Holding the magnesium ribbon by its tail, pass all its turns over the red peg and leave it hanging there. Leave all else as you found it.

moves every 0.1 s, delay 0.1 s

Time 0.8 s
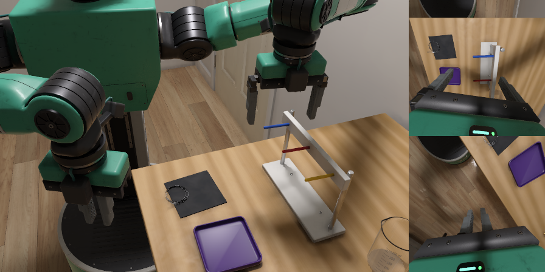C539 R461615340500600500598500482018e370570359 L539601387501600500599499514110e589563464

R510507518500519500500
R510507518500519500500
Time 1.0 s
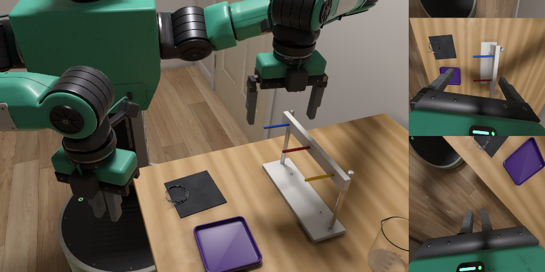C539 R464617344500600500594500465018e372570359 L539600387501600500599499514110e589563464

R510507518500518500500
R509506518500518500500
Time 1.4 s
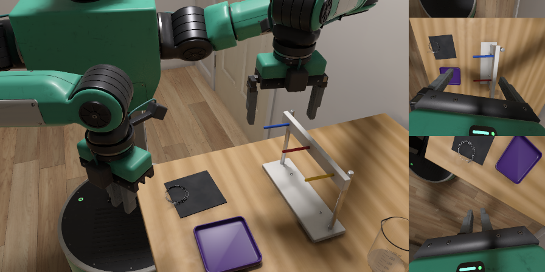C539 R468620351500600500583500444018e374570359 L539601387501600500599499514110e589563464

R510507517500519500500e511498501
R509507518500518500500e511496502
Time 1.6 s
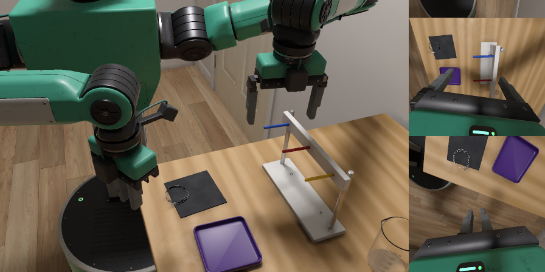C539 R470622354500600500574500432018e376570359 L539600387501600500599499514110e589563464

R509507518500518500500
R509507518500519500500
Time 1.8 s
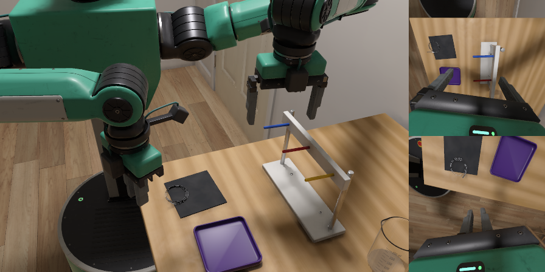C539 R472623358500600500564500423018e378568360 L539601387500600500599499514110e589563464

R510507518500519499500
R510507518500518499500
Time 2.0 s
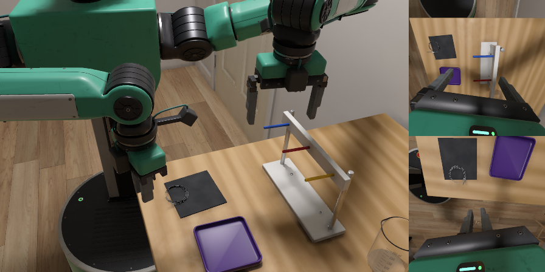C539 R475625363500600500549500413018e382568360 L539600387501600500599499514110e589563464

R510506518500518500500
R510506518500518500500
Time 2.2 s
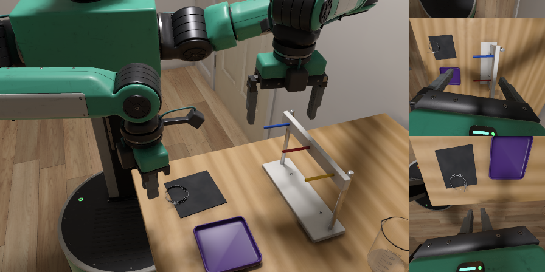C539 R477627366500600500540500408018e383568360 L539600387501600500599499514110e589563464

R509509517500518500500
R509512517500518500500
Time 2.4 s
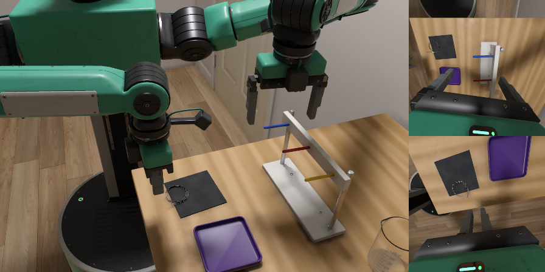C539 R479628369500600500527500404018e386567361 L539601387501600500599499514110e589563464

R507514514500514499500
R504517508500508499500
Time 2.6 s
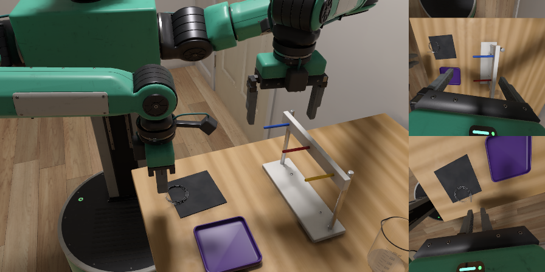C539 R482631373500600500514500401018e389568361 L539601387501600500599499514110e589563464

R500515504
R499508502
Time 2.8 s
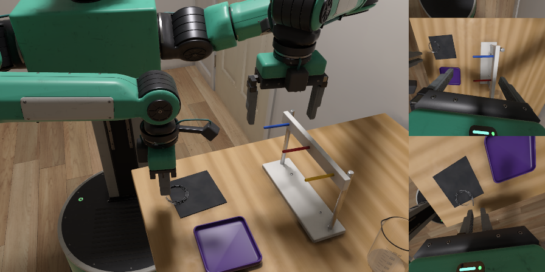C539 R482636374500600500510500400018e390570361 L539601387501600500599499514110e589563464

hold
R499499500
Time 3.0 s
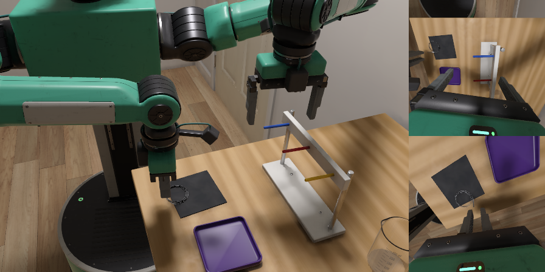C539 R482637374500600500510500400018e390570361 L539601387501600500599499514110e589563464

hold
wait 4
R498498502
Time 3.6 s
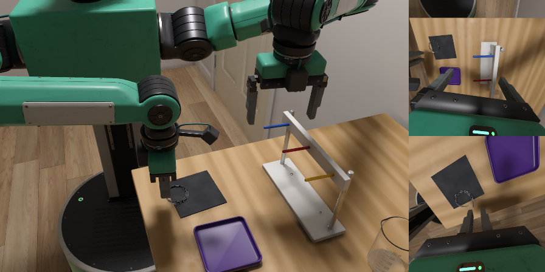C539 R482637374500600500510500400018e390570361 L539601387501600500599499514110e589563464

hold
hold
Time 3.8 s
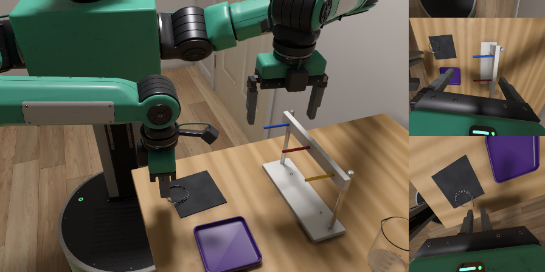C539 R482636374500600500510500401018e390570361 L539601387501600500599499514110e589563464

hold
R500506504
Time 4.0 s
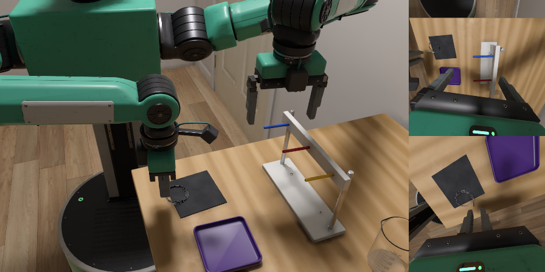C539 R482636374500600500510500400018e390570361 L539601387501600500599499514110e589563464

R501514508500501500500
R502521508
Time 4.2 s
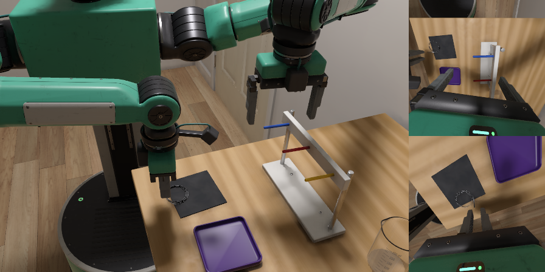C539 R482640376500600500509500400018e391572361 L539601387501600500599499514110e589563464

R501522506
R500519504
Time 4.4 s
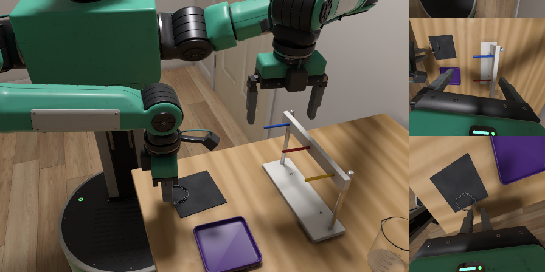C539 R483645377500600500509500400018e392574361 L539601387500600500599499514110e589563464

R499512502e504504500
R499507501
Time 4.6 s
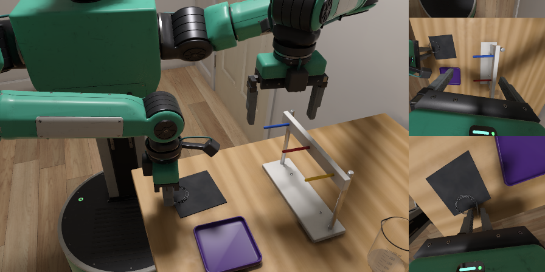C539 R483647377500600500509500400018e392575360 L539601387501600500599499514110e589563464

hold
R499500501
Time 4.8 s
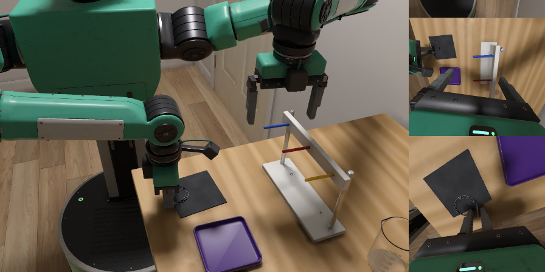C539 R483649377500600500509500400018e393575361 L539600387501600500599499514110e589563464

hold
hold
R499499501500500500497
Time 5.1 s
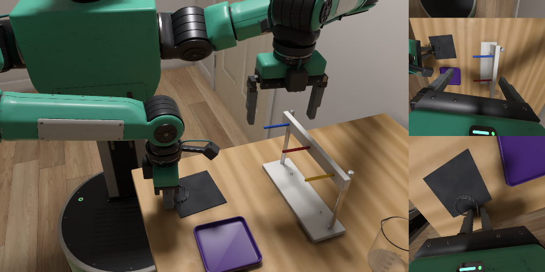C539 R483649377500600500509500400018e393575361 L539601387501600500599499514110e589563464

hold
R499499501500500500497
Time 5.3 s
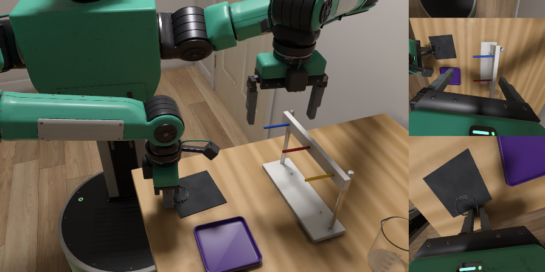C539 R483649377500600500509500400015e393575361 L539601387501600500599499514110e589563464

hold
R499500500500500500497
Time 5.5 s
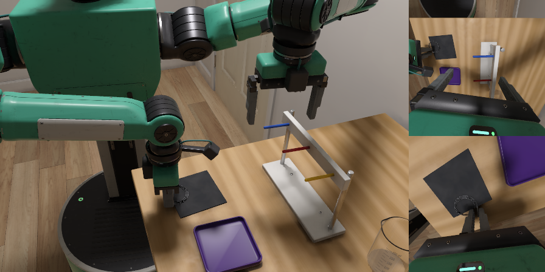C539 R483649377500600500509500400012e393575361 L539601387501600500599499514110e589563464

hold
R499499501499500500497
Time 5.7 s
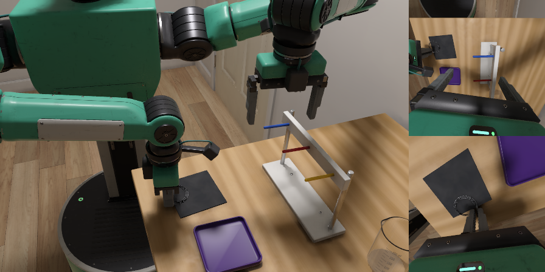C539 R483649377500600500509500400007e393575361 L539601387501600500599499514110e589563464

hold
hold
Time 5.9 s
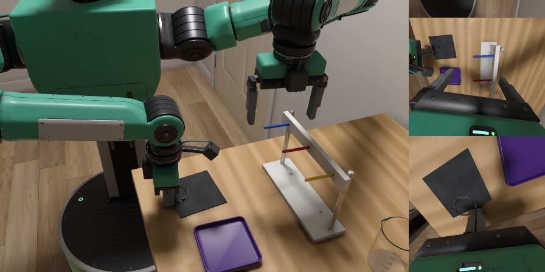C539 R483649377500600500509500400001e393575361 L539601387501600500599499514110e589563464

hold
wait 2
R500490500
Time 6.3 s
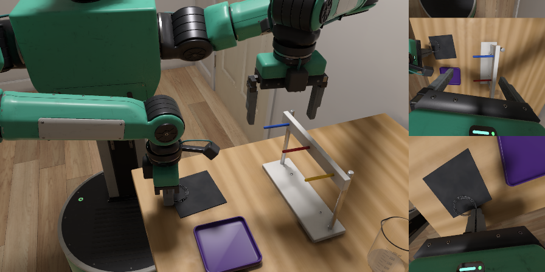C539 R483649377500600500509500400001e393575361 L539601387501600500599499514110e589563464

R501481500501500498500
R508477500503500492500
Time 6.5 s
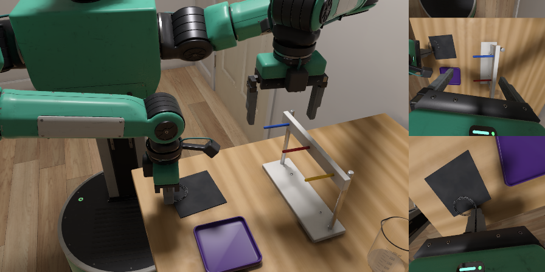C539 R483646377500600500509500400001e393574361 L539601387501600500599499514110e589563464

R515479499505500487500
R520483498506500484500
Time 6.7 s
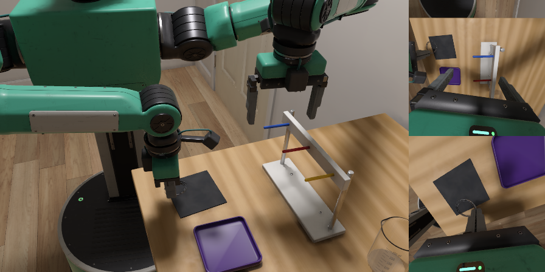C539 R486641377508600503509502400001e391573360 L539600387501600500599499514110e589563464

R521487497506500483500
R521489497506500483500
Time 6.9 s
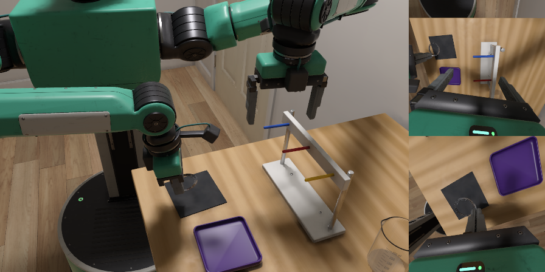C539 R492637376523597508510506401001e387578359 L539601387501600500599499514110e589563464

R521489497506500482500
R521489498506500482500
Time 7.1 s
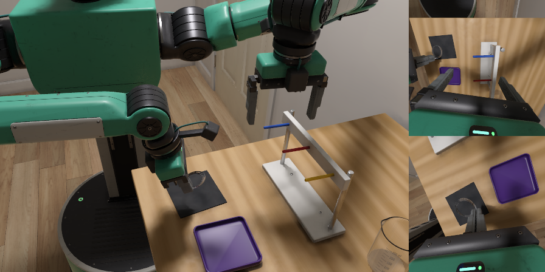C539 R496635375535593513511509401001e384582358 L539601387500600500599499514110e589563464

R520489498506500483500
R521488498506501482500
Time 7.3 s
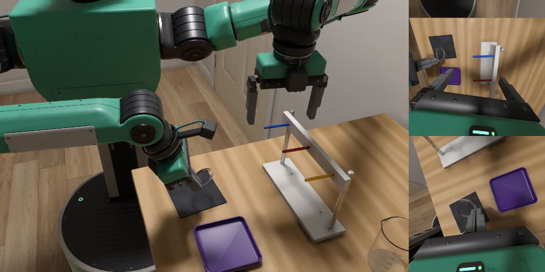C539 R501633374546587517512513402001e383587357 L539601387501600500599499514110e589563464

R521487498506501482500
R520487497506500482500
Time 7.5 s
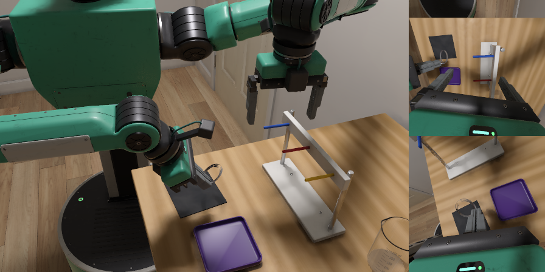C539 R506630374557579520513515402001e381592357 L539601387500600500599499514110e589563464

R520487497506500483500
R520487497506500483500
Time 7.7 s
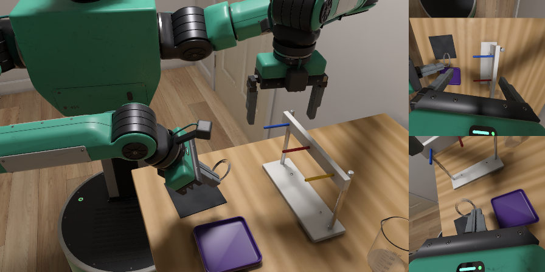C539 R509628373565573523515517403001e381595357 L539601387501600500599499514110e589563464

R520487498506500482500
R519487498506500482500
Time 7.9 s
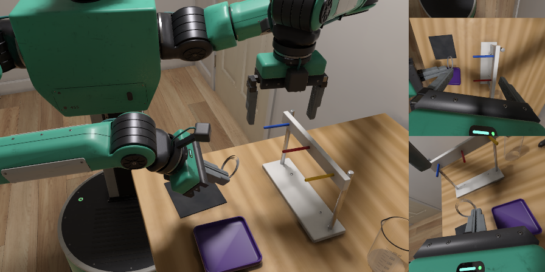C539 R515625372575560527518520404001e381604357 L539601387500600500599499514110e589563464

R519486497506500482500
R519486497506500482500
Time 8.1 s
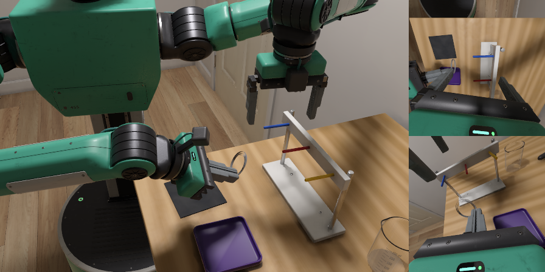C539 R518623371581551529520522405001e381608358 L539601387501600500599499514110e589563464

R518486498506500483500
R519486498505500483500
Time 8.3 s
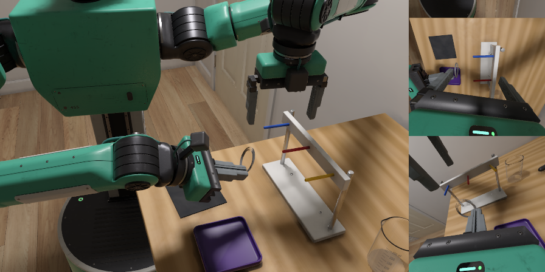C539 R522620371587539531523524406001e383615359 L539601387501600500599499514110e589563464

R519487498505501484500
R518491501504501488500
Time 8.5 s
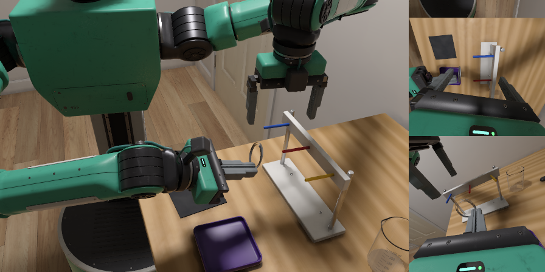C539 R527617370591527532526524407001e386622361 L539601387501600500599499514110e589563464

R516495503502500493500
R510497503501500497500
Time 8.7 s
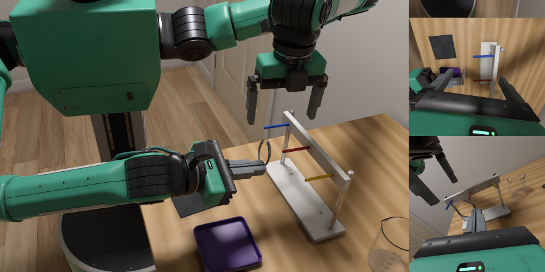C539 R531616370592520533528525407001e389628364 L539601387501600500599499514110e589563464

hold
hold
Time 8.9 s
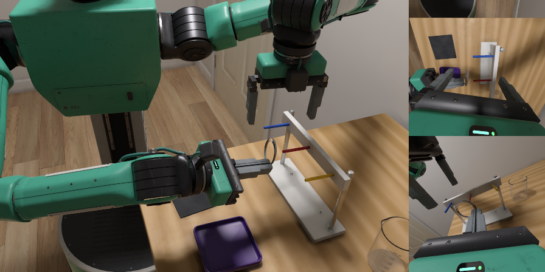C539 R533616370593518533528525407001e392629365 L539601387500600500599499514110e589563464

hold
hold
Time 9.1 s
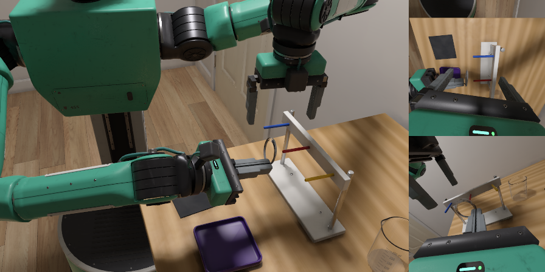C539 R532616370593518533528525407001e392629365 L539600387501600500599499514110e589563464

hold
R506498499
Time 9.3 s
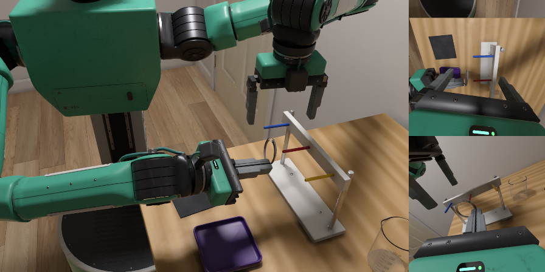C539 R532616370593518533528525407001e392629365 L539601387501600500599499514110e589563464

R513498497
R518499500
